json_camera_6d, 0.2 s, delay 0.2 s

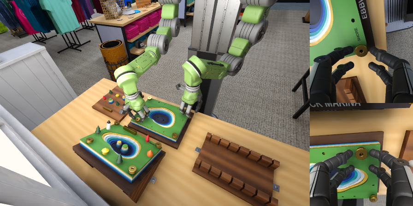R -80 70 720, 12 68 73, -84 -32 44, 31, tips 18 -24 146, 18 24 147, -18 23 146, -18 -23 147. L 183 43 711, 12 71 69, 73 -54 42, 31, tips 18 24 147, 18 -24 147, -18 -23 146, -18 23 146. Base. Camera 622, -10 -70 -71
{"right": {"position": [-0.080, 0.070, 0.720], "rotation": [-0.527, 0.664, -0.530, -0.841, -0.319, 0.437], "gripper": 0.031, "thumb": [0.018, -0.024, 0.146], "index": [0.018, 0.024, 0.147], "middle": [-0.018, 0.023, 0.146], "ring": [-0.018, -0.023, 0.147]}, "left": {"position": [0.183, 0.043, 0.711], "rotation": [-0.672, -0.455, 0.584, 0.730, -0.536, 0.423], "gripper": 0.031, "thumb": [0.018, 0.024, 0.147], "index": [0.018, -0.024, 0.147], "middle": [-0.018, -0.023, 0.146], "ring": [-0.018, 0.023, 0.146]}, "base": [0.000, 0.000, 0.000]}

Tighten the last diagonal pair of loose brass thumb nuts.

{"right": {"position": [-0.088, 0.069, 0.723], "rotation": [-0.046, 0.741, -0.670, -0.994, 0.034, 0.106], "gripper": 0.019, "thumb": [0.018, -0.017, 0.146], "index": [0.018, 0.018, 0.147], "middle": [-0.018, 0.018, 0.146], "ring": [-0.018, -0.017, 0.147]}, "left": {"position": [0.188, 0.038, 0.716], "rotation": [-0.936, -0.148, 0.320, 0.328, -0.698, 0.637], "gripper": 0.019, "thumb": [0.018, 0.017, 0.147], "index": [0.018, -0.018, 0.147], "middle": [-0.018, -0.018, 0.146], "ring": [-0.018, 0.018, 0.146]}, "base": [0.000, 0.000, 0.000]}
